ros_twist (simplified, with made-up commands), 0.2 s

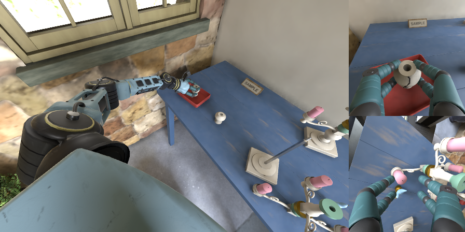R 411 -425 935, -5 36 -93, -15 92 36, 47, tips 19 -32 131, 19 31 131, -19 31 131, -19 -31 131. L 664 318 865, 74 -44 -51, -51 -86 0, 22, tips 19 19 130, 19 -19 130, -19 -23 131, -19 23 131. Base. Camera 111 45 1420, 46 36 -81, 61 -79 0

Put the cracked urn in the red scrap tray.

right_twist: {linear: {x: 0.000, y: 0.000, z: 0.000}, angular: {x: 0.00, y: 0.00, z: 0.00}}
right_gripper: {position: 0.047}
right_thumb: {thumb_x: 0.000, thumb_y: 0.000, thumb_z: 0.000}
right_index: {index_x: 0.000, index_y: 0.000, index_z: 0.000}
right_middle: {middle_x: 0.000, middle_y: 0.000, middle_z: 0.000}
right_ring: {ring_x: 0.000, ring_y: 0.000, ring_z: 0.000}
left_twist: {linear: {x: 0.000, y: -0.001, z: -0.039}, angular: {x: 0.00, y: 0.00, z: 0.00}}
left_gripper: {position: 0.007}
left_thumb: {thumb_x: 0.000, thumb_y: 0.000, thumb_z: 0.000}
left_index: {index_x: 0.000, index_y: 0.000, index_z: 0.000}
left_middle: {middle_x: 0.000, middle_y: 0.000, middle_z: 0.000}
left_ring: {ring_x: 0.000, ring_y: 0.001, ring_z: -0.005}
cmd_vel: {linear: {x: 0.000, y: 0.000}, angular: {z: 0.00}}
